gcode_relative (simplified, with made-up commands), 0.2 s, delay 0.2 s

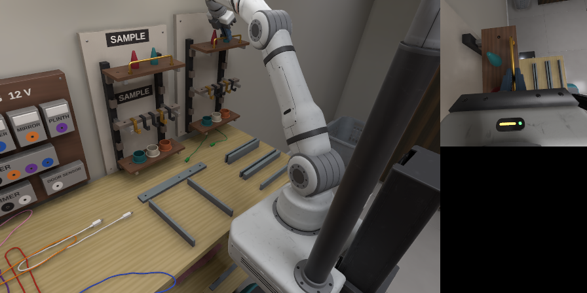R 703 -272 540, 8 -58 -81, -100 -8 -4, 6. Base. Camera -169 586 793, 59 -59 -55, -67 -74 8

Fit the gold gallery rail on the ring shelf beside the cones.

G91 G1 X-0.9 Y0.2 Z-0.1 A-0.1 B-0.4 C0.0 S21.4
